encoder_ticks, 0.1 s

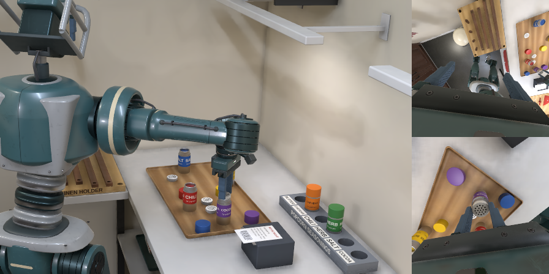R joints 73 101 -89 121 -96 75 -58, 286 -453 107, -1 0 -100, -98 20 1, 36. L joints 156 23 -124 81 -34 102 -135, 393 140 517, 0 0 -100, 0 -100 0, 110. Torso joints 460. Base. Camera -1436 -773 933, 91 21 -35, 23 -97 4
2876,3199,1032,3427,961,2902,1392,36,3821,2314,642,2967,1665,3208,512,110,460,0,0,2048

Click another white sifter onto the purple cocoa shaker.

2864,3191,1020,3417,951,2880,1392,1,3818,2310,642,2962,1665,3209,511,110,460,0,0,2048
